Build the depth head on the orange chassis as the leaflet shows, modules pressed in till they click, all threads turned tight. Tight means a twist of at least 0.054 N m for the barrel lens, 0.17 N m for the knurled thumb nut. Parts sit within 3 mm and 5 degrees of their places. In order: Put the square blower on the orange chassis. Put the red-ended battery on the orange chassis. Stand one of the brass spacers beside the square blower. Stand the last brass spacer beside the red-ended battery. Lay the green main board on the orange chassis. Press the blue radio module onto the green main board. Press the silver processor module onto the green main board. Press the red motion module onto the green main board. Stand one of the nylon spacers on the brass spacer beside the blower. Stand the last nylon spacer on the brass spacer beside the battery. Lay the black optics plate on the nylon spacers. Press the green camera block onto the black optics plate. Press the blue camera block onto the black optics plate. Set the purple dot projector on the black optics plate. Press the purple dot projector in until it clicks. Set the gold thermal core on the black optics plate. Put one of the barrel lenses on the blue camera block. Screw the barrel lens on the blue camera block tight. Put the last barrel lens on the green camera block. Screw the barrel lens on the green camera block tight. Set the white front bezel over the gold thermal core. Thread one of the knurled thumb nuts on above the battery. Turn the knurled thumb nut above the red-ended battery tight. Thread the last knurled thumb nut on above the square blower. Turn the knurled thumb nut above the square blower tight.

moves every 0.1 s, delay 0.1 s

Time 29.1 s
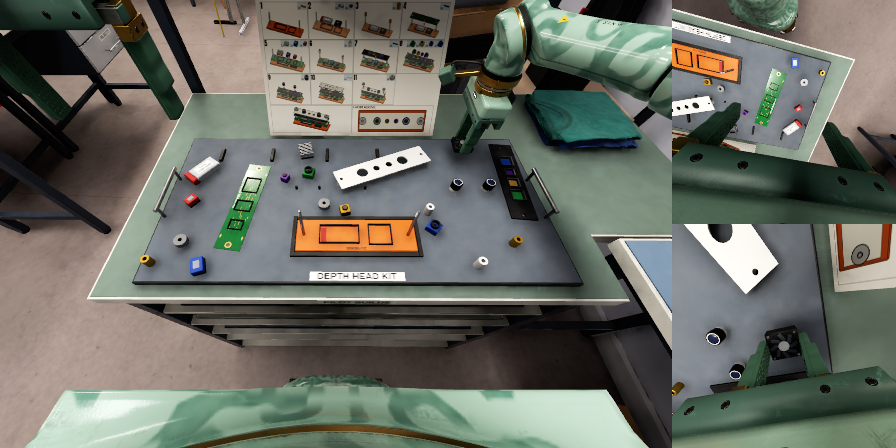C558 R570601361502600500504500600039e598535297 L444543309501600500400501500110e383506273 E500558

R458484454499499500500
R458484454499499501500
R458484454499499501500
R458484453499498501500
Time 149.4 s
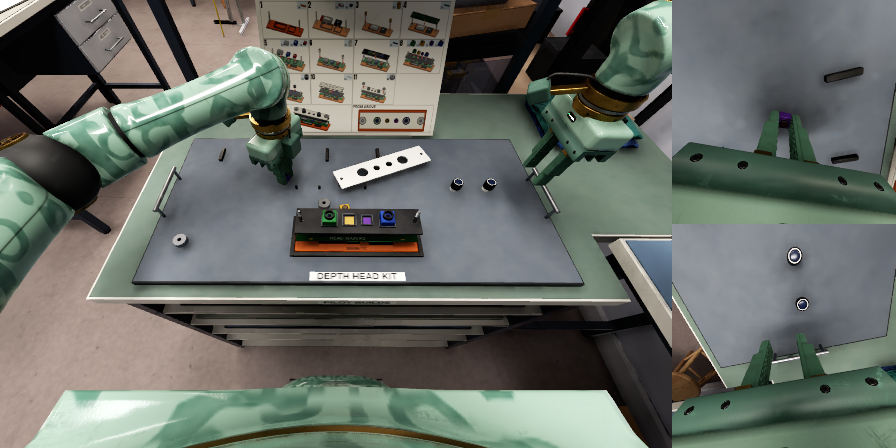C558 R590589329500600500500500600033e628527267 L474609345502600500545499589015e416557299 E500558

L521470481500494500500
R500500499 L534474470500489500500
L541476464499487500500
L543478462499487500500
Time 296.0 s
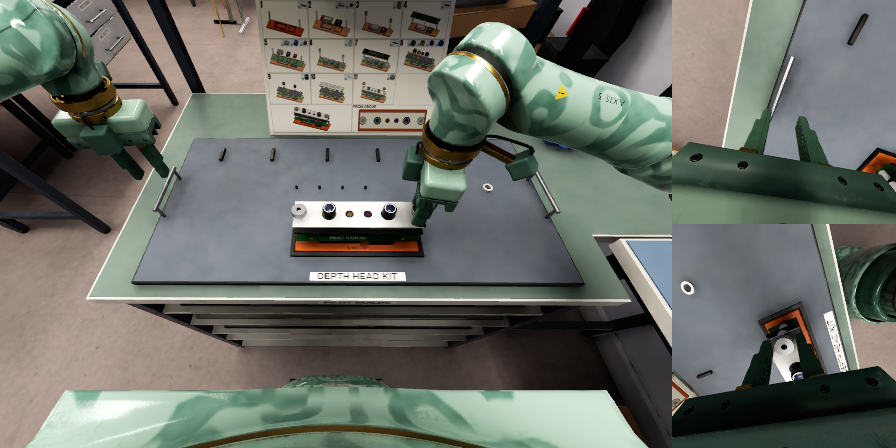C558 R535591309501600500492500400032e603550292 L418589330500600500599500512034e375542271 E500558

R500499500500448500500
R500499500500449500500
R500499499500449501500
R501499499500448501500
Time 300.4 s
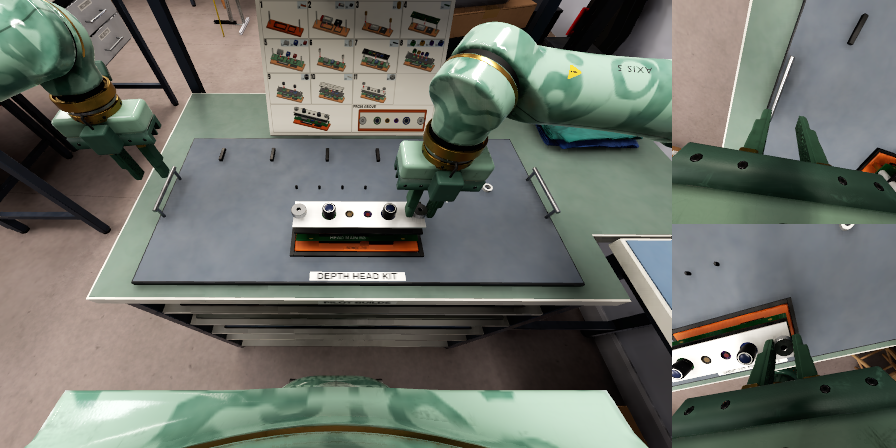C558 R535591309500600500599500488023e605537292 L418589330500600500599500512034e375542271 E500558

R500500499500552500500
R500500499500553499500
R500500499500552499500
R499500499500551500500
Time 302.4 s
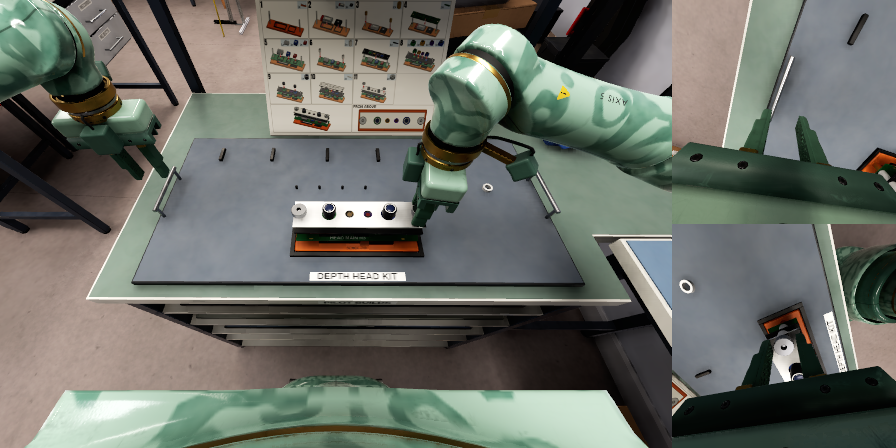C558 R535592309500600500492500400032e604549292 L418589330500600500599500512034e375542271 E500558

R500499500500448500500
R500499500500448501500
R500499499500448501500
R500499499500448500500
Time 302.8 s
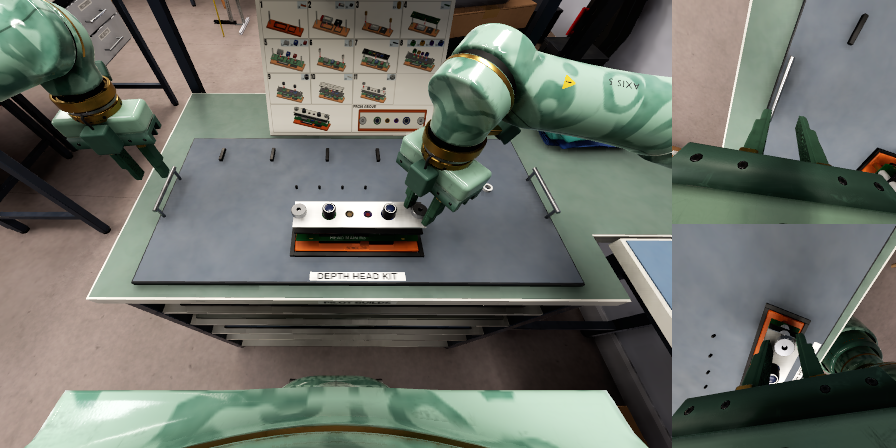C558 R535591309500600500565499424032e605543292 L418589330500600500599500512034e375542271 E500558

R500499499500449500500
R500499500500449500500
R501500500500448501500
R500500500500448501500
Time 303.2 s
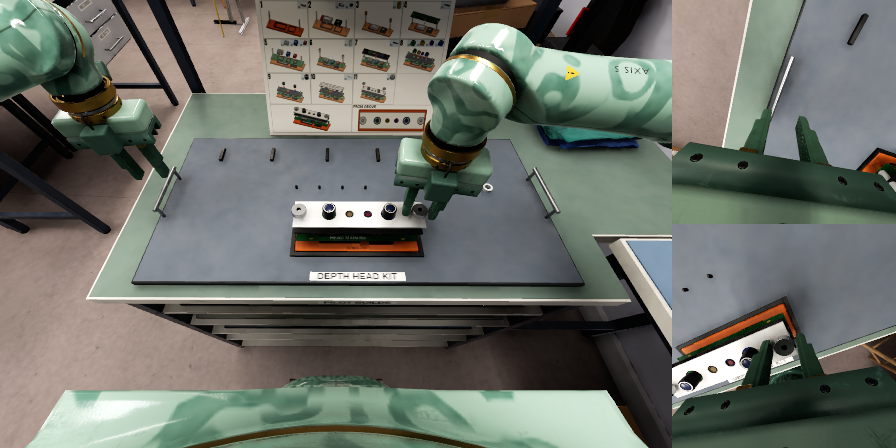C558 R535591309501600500600499492032e605537292 L418589330500600500599500512034e375542271 E500558

R500499499501448500500
R500499499501448500500
R500499499500448500500
R500499499499448500500
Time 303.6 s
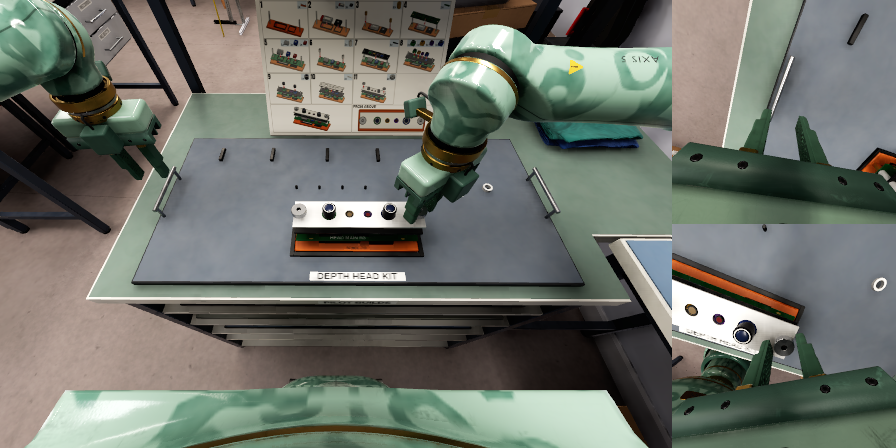C558 R535592309501600500576499565032e605532292 L418589330500600500599500512034e375542271 E500558

R500499500500448500500
R500499500500448501500
R500500499500448501500
R501500500500448500500
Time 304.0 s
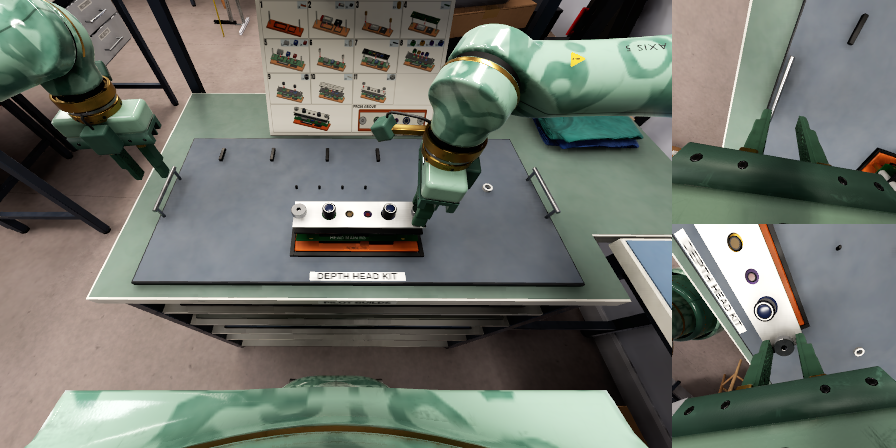C558 R535591309501600500518500598032e605527292 L418589330500600500599500512034e375542271 E500558

R501499500500448500500
R500499499500449500500
R500499499500459500500
R500499499500472500486
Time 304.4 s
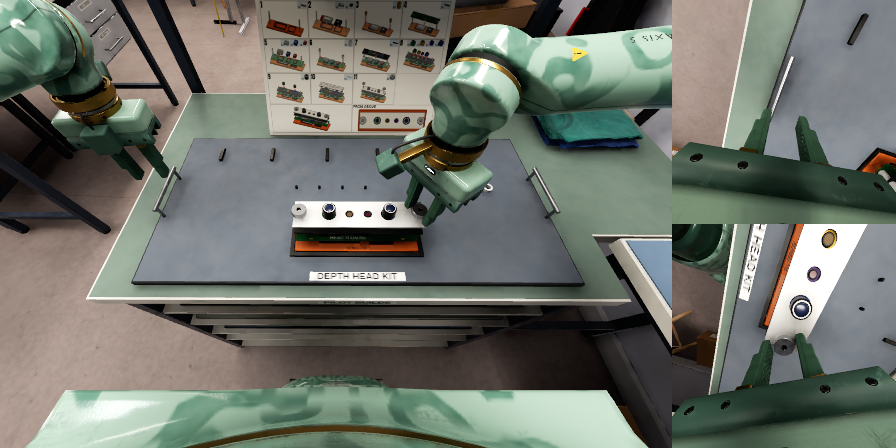C558 R535591309500600500437500578032e604523292 L418589330500600500599500512034e375542271 E500558

R500500500500495500500
R500500500500517500500
R500500500500535500500
R500500500500545500492
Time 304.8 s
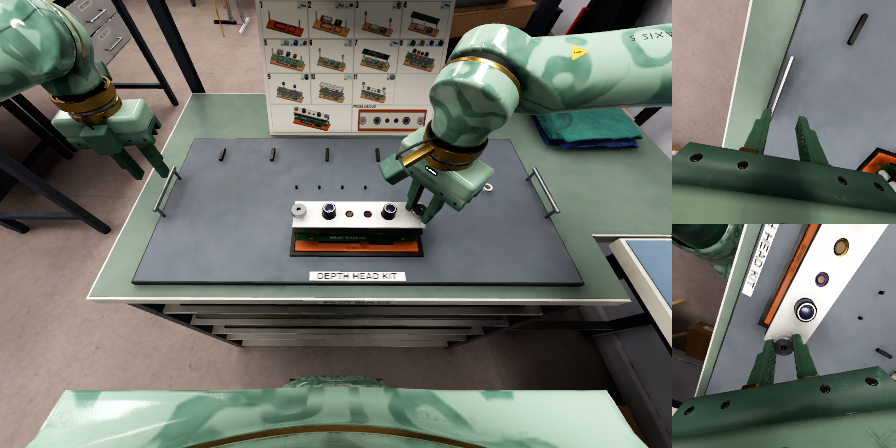C558 R535591309500600500439500579023e604523292 L418589330500600500599500512034e375542271 E500558

R500500500500550500500
R500500500500551500504
R500500500500550500500
R500500500500550500500
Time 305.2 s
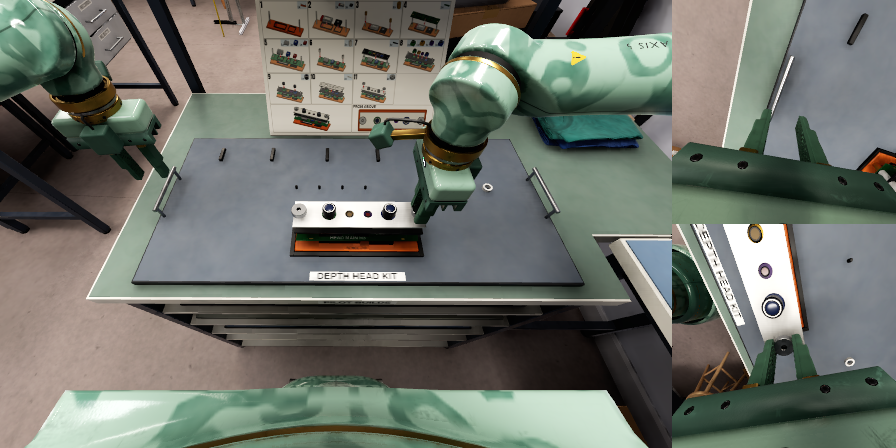C558 R535591309500600500510500600023e605526292 L418589330500600500599500512034e375542271 E500558

R500500500500550500500
R500500500500550500500
R500500500500550500500
R500500500500550500500
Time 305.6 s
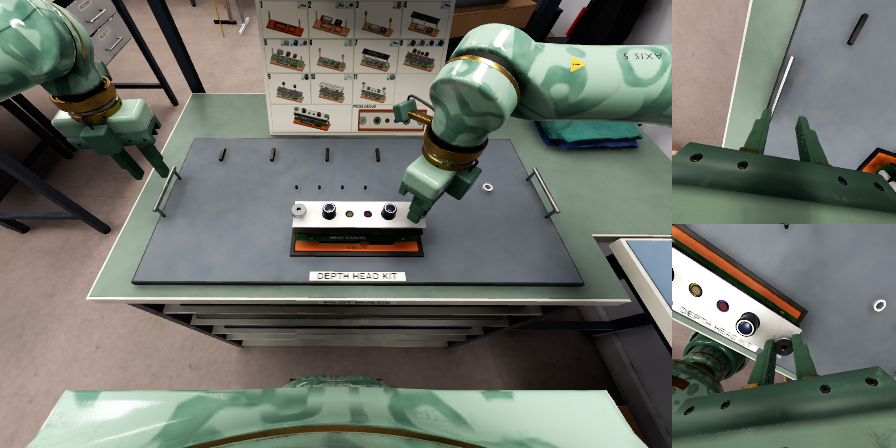C558 R535591309500600500575500566023e605531292 L418589330500600500599500512034e375542271 E500558

R500500500500550500500
R500501499500550500500
R500501499500550500500
R500501499500549500500
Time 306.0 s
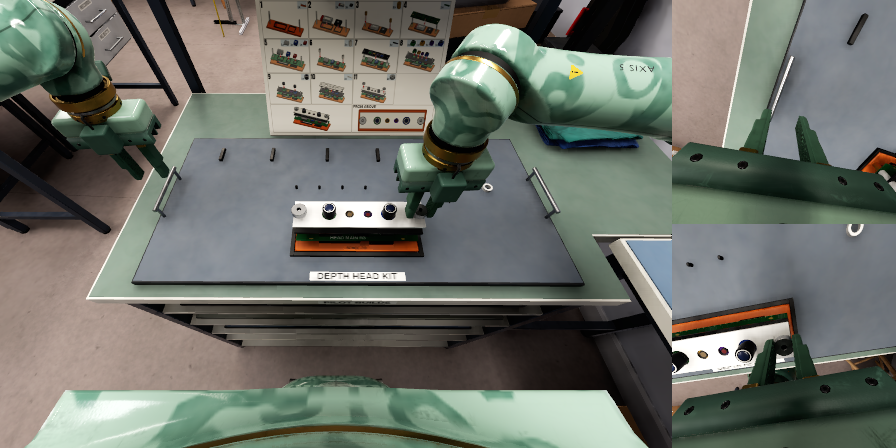C558 R535591309500600500600500497023e605536292 L418589330500600500599500512034e375542271 E500558

R500501499500550500500
R500501499499548500500
R500501499499540500500
R500501499500530500500
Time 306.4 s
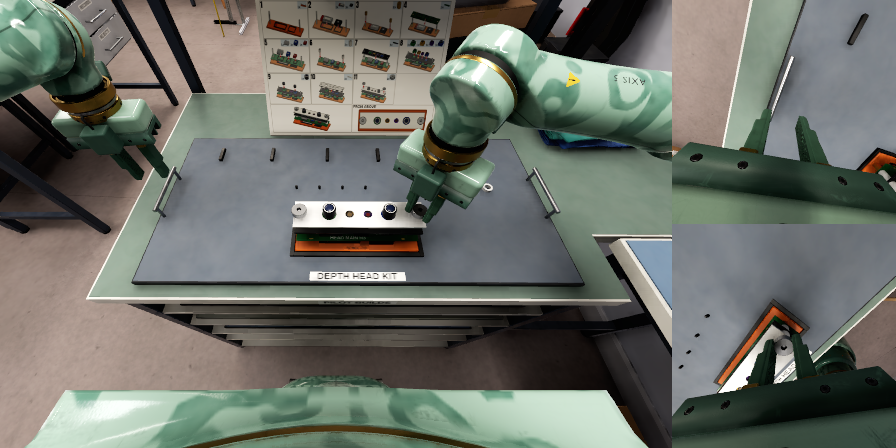C558 R535591309500600500573500432023e605541292 L418589330500600500599500512034e375542271 E500558

R500501499500516500500
hold
hold
R500501499500501499511
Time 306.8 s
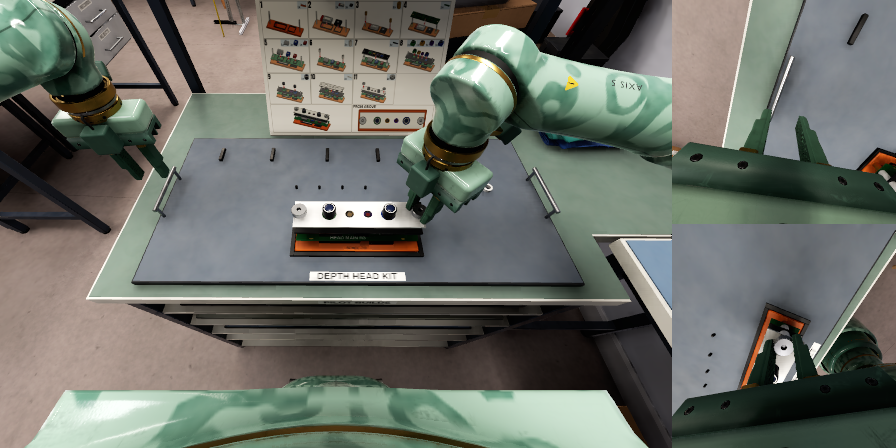C558 R535591309500600500558500419023e605543292 L418589330500600500599500512034e375542271 E500558

hold
R500500500500500500500
hold
R500499499
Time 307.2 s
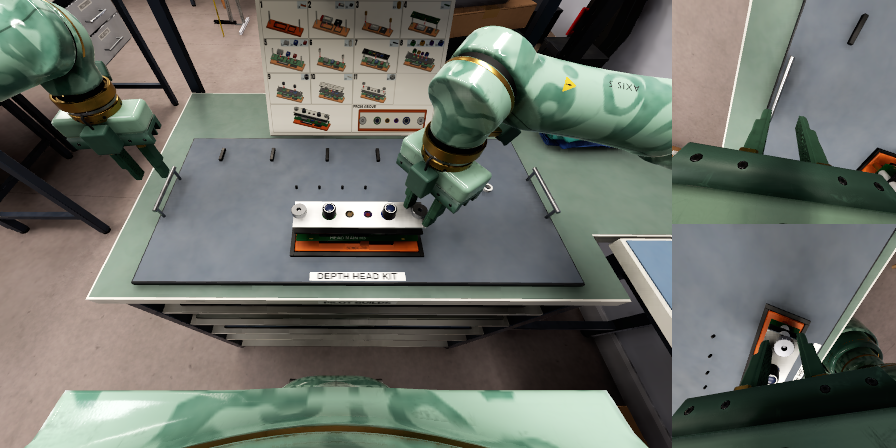C558 R535592309501600500558500418034e605543292 L418589330500600500599500512034e375542271 E500558

hold
hold
R501486500500499500500
R505474501500496500500
R519476507500487500500
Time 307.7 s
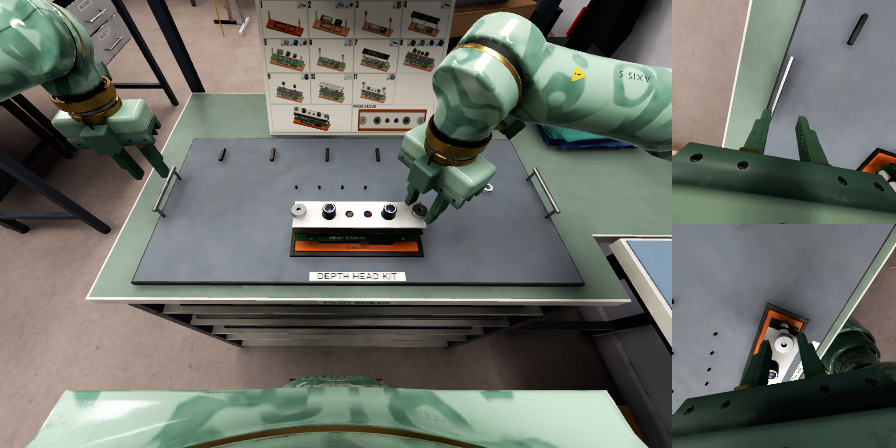C558 R535588309500600500559500419034e605541292 L418589330500600500599500512034e375542271 E500558

R533484513500477500526
R541491516500472501500
R543494517500470501500
R544496518500469500500
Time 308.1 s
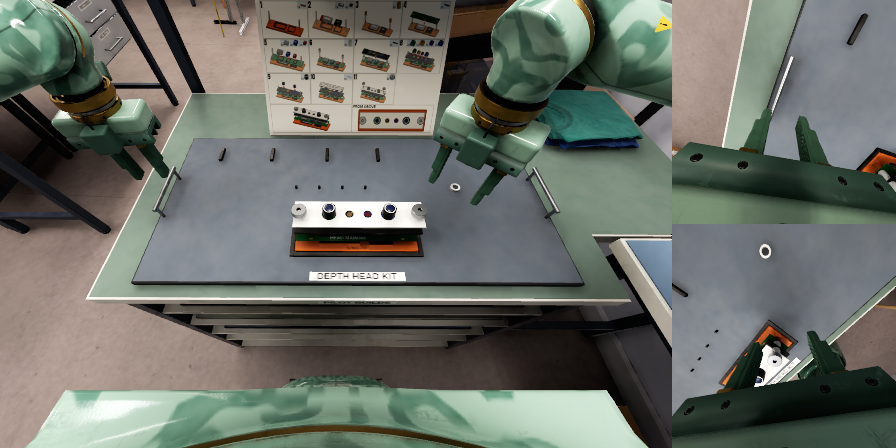C558 R550582315500600500583500444060e613534286 L418589330500600500599500512034e375542271 E500558

R544498518500469500500
R544501518501469500500
R543503517501470500500
R539503515501473499500
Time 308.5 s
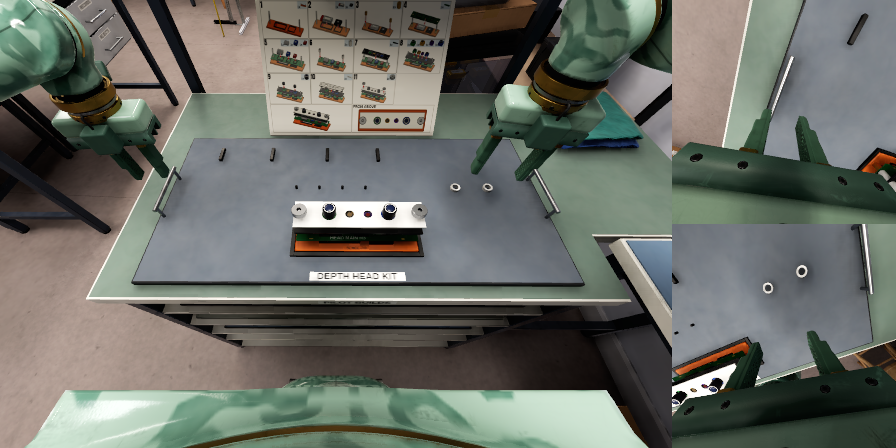C558 R569582323499600499599501487060e622531276 L418589330500600500599500512034e375542271 E500558

R534503514501476499500
R525502510501482500500
R516501506501489500500
R508500503501494499500
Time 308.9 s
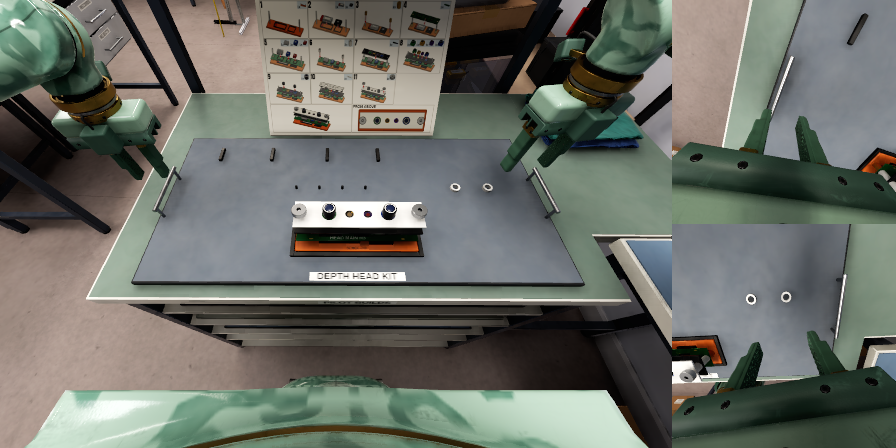C558 R582583328499600500598501519060e626530271 L418589330500600500599500512034e375542271 E500558

R503500501500498499500
hold
hold
hold
R499499499
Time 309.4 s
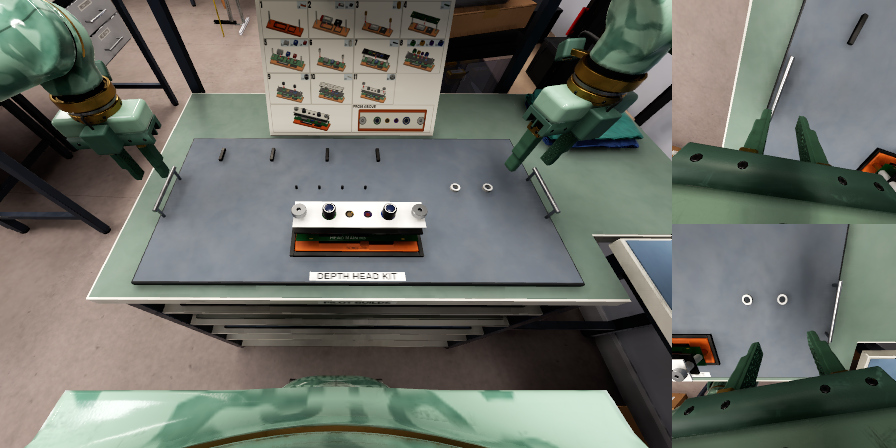C558 R584583329500600500598500522060e626530270 L418589330500600500599500512034e375542271 E500558

hold
hold
hold
hold
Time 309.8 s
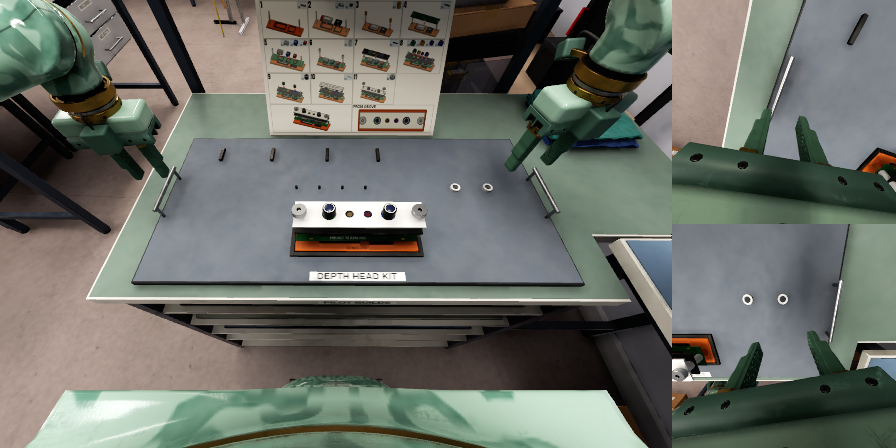C558 R584583329500600500598500522060e626530271 L418589330500600500599500512034e375542271 E500558

hold
hold
hold
hold
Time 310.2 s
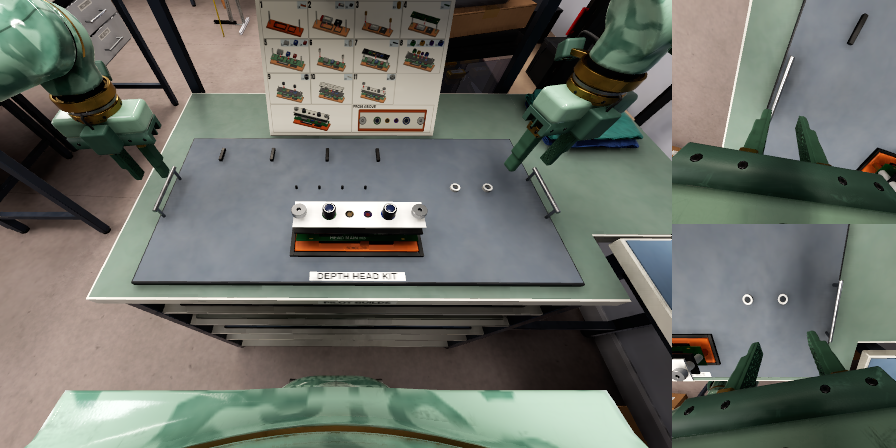C558 R584583329500600500598500522060e626530271 L418589330500600500599500512034e375542271 E500558

hold
hold
hold
hold
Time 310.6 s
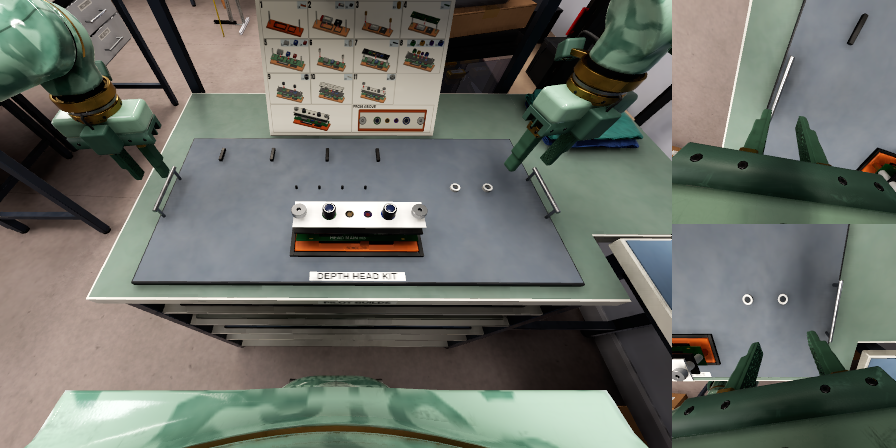C558 R584583329500600500598500522060e626530271 L418589330500600500599500512034e375542271 E500558

done
